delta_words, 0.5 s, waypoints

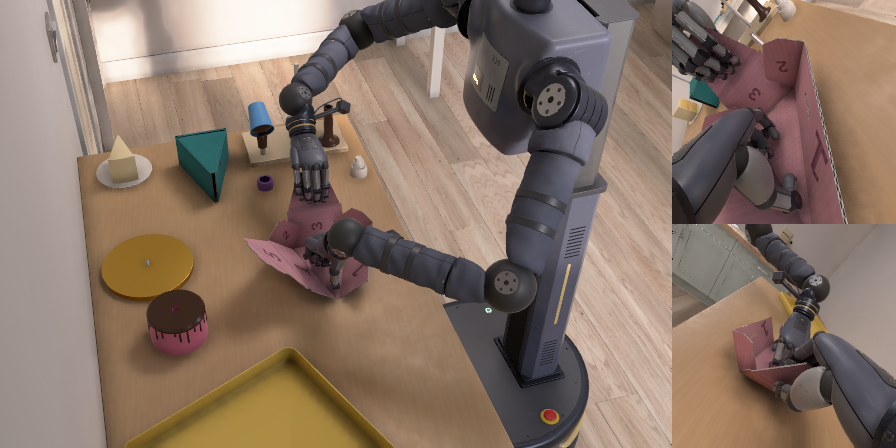R -36 1232 1473, 9 93 -36, 22 -37 -90, 0, tips 15 40 123, 20 52 123, 4 53 124, -13 54 121, -28 58 110. L -18 1319 1325, -13 99 -3, 24 0 -97, 31, tips 16 -16 107, 16 -80 108, 6 -44 74, -10 -40 66, -21 -39 59. Base. Camera 2167, 0 66 75, 100 0 0

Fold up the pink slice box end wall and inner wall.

R right 9 up 21 near 41 tipaway 6 tipleft 1t501517495i500489495m500502501r500501501l500500500 L right 1 down 10 near 1 tipnear 1 tipright 1 open 3t500500500i499495503m500500499r500500499l500500500 B500500500
